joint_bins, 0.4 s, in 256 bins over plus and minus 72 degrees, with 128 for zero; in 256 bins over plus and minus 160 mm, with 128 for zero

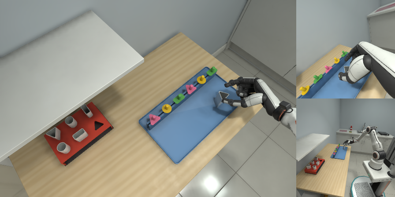R joints 81 40 98 -67 -54 130, 402 -624 130, 81 22 -55, 25 -97 -1, 36, tips 22 27 177, 22 106 178, 9 61 105, -14 57 94, -30 56 85. Torso joints 504. Base. Camera 464 -120 839, 26 -37 -89, -84 -55 -2

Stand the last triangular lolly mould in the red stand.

128 129 128 129 128 127 67 128 128 128 128 128 128 128 128 128 128 128 128 128 128 128 128 128 128 128
